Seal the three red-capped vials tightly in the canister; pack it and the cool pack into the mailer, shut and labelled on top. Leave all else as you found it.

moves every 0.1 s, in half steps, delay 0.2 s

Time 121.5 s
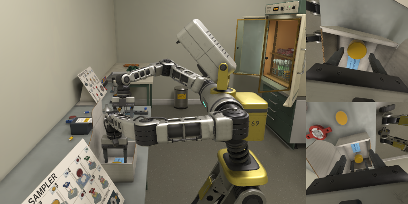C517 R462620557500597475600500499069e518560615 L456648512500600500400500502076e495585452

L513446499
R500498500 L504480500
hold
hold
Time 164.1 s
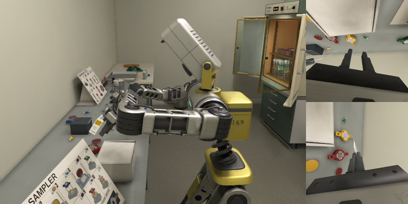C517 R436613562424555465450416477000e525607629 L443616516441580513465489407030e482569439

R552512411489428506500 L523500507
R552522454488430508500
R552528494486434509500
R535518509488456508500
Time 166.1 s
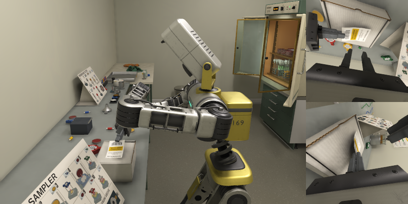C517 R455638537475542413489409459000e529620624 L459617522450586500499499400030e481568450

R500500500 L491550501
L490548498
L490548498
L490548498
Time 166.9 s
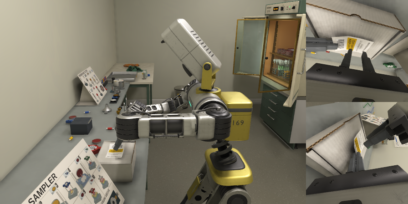C517 R455641538475542413489409459000e530621624 L455637522450587500499499400030e480580451

L500518500
L500516500
L500514500501500498500
L500512500501500498500
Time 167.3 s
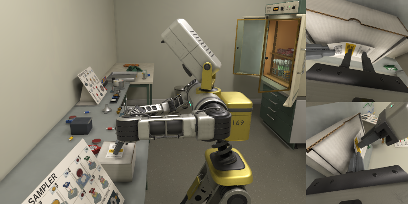C517 R455641538475542413489409459000e530621624 L455642522450586500499500400030e480582451

hold
hold
R500496500496500499513
hold
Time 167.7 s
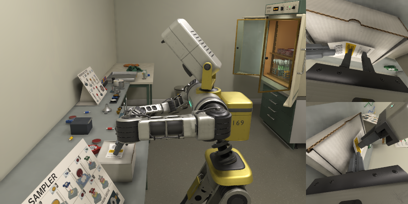C517 R455641538475543413489410458000e530621624 L455643522449586501499501400029e480583451

hold
hold
hold
hold
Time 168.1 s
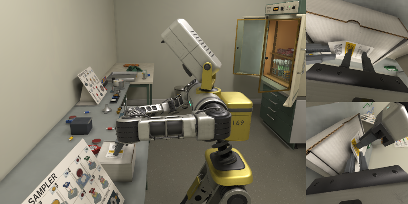C517 R455640537475542413489409460013e530621624 L455643522450586501499500400030e480583451

R500502506
R499500519
R498500532
R499498536
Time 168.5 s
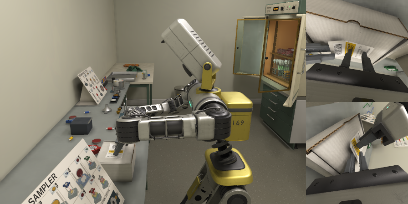C517 R455640538475542413489409460013e530621624 L455643522450586501499500400030e480583451

R501496537
R501492541
R501484548 L500500500
R499468551 L500490506
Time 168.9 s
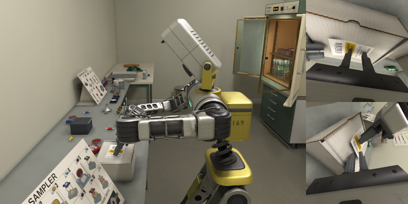C517 R455640545475542413489409460013e533619626 L455643522450586501499500400030e480583451

R501454554 L502482518
R502448556 L502486535
R501454548 L500496543
R500476523 L500506539
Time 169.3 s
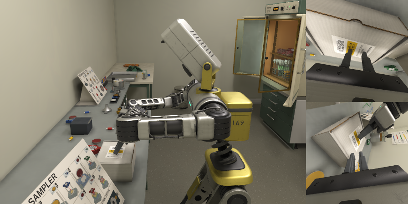C517 R455633556475542413489409460013e536614631 L455642524450587500499500400030e480582452

R500494504 L500512528
L501516513
L501514503
L500506500
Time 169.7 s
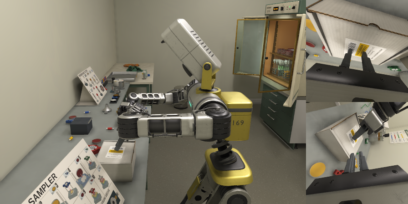C517 R456627562475542413489409460013e537610633 L455642532450587500499500400030e480583460

hold
hold
R500500500500500500540 L501482496500500500530e499482497
R500500500500500500540 L507460492
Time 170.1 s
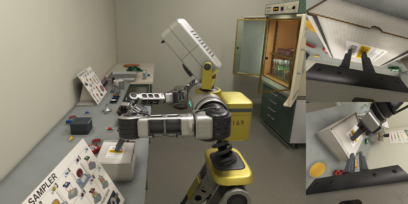C517 R456627562475542413489409460013e538610633 L455643532450586500499500400030e480584461

R500498500500500500527 L521440478
L536434462
L541434456
L543434455
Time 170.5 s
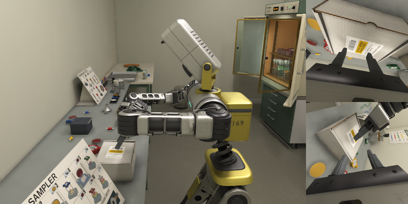C517 R456627562475542413489409460060e538610633 L457636530450586501499500400060e480579458

L543432455
L540438458e507458464
L525462473e505472481
hold
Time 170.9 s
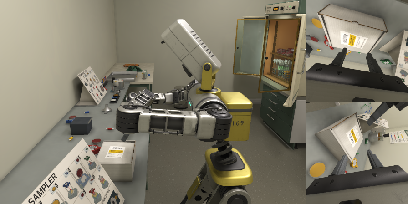C517 R456627562475542413489409460060e537610633 L467621520450586501499500400060e480572449

L501500498
hold
R500500500 L500500500
hold
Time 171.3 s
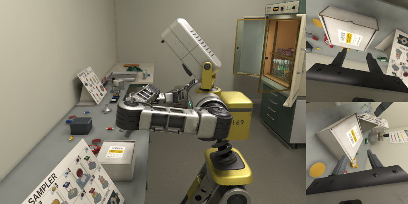C517 R455627562475542413488409460060e538610633 L470617517450586500499500400060e481569446

hold
hold
hold
hold
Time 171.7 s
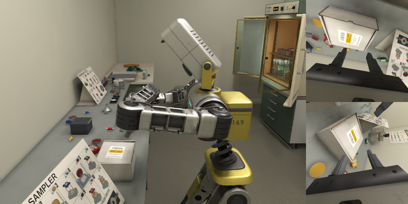C517 R456627562475542413488409460060e538610633 L470616517450586500499500400060e481569446

hold
hold
hold
hold
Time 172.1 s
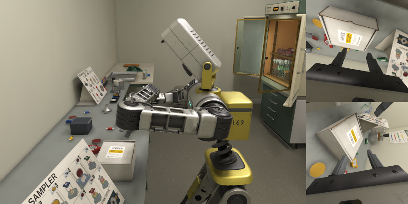C517 R456627562475542413489409460060e538610633 L470617517450586500499500400060e481569446

done
